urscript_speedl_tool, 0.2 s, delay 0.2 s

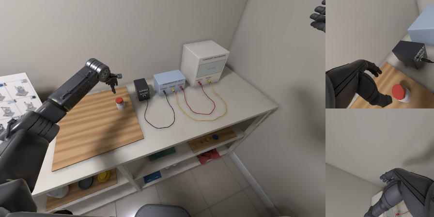R 335 50 369, -24 0 97, 92 33 23, 81, tips 13 -10 103, 18 89 104, 3 90 105, -11 90 102, -24 88 86. L -268 463 558, 0 100 0, 16 0 -99, 56, tips 13 -5 104, 20 -74 106, 5 -74 105, -9 -34 56, -18 -33 50. Base. Camera 1494, 0 75 66, 100 0 0

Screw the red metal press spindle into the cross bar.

speedl(in_tool([0.000, 0.000, 0.000, 0.00, 0.00, 0.00]), a=5) # right
rq_move(0) # right
set_thumb([0.000, 0.000, 0.000]) # right
set_index([0.000, 0.000, 0.000]) # right
set_middle([0.000, 0.000, 0.000]) # right
set_ring([0.000, 0.000, 0.000]) # right
set_little([0.000, 0.000, 0.000]) # right
speedl(in_tool([-0.003, 0.000, 0.079, 0.03, 0.04, 0.14]), a=5) # left
rq_move(77) # left
set_thumb([0.000, 0.000, 0.000]) # left
set_index([0.000, 0.000, 0.000]) # left
set_middle([0.000, 0.000, 0.000]) # left
set_ring([0.000, 0.000, 0.000]) # left
set_little([0.000, 0.000, 0.000]) # left
set_base([0.000, 0.000, 0.00])
